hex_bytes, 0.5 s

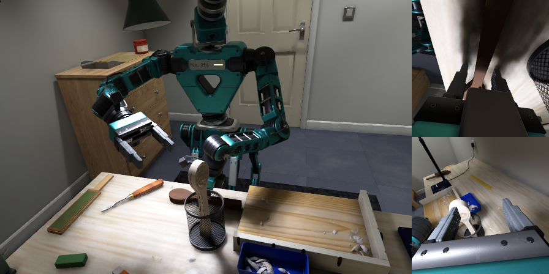R -147 320 541, 67 37 -64, -69 0 -72, 83. L -50 588 681, -25 97 9, -32 0 -95, 48. Camera 608, -4 47 88, 100 8 0

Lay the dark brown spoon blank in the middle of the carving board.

8008008008008008001F17FD7FF81A7FF7F07FBFF7
